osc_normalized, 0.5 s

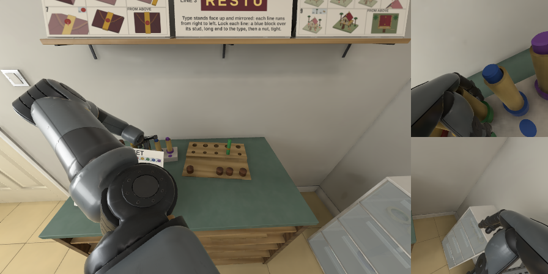R 543 -205 431, 0 0 -100, 100 0 0, 96, tips 17 -13 122, 29 106 123, 6 107 125, -18 107 121. L 206 771 64, 2 -1 -100, -28 -96 0, 41, tips 18 -19 123, 26 -76 124, 6 -77 125, -14 -43 56. Base. Head 52 37. Camera 103 68 635, 49 63 -60, 79 -62 0

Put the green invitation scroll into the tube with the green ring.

[0.000, 0.000, 0.000, 0.000, 0.000, 0.000, -1.00, 0.000, 0.000, 0.000, 0.000, 0.000, 0.000, 0.000, 0.000, 0.000, 0.000, 0.000, 0.000, 0.005, -0.005, 0.108, 0.000, 0.000, 0.000, 0.02, -0.004, 0.008, 0.000, 0.001, -0.004, 0.000, 0.000, -0.001, 0.000, 0.001, 0.011, 0.052, 0.000, 0.000, 0.000, 0.000, 0.000]
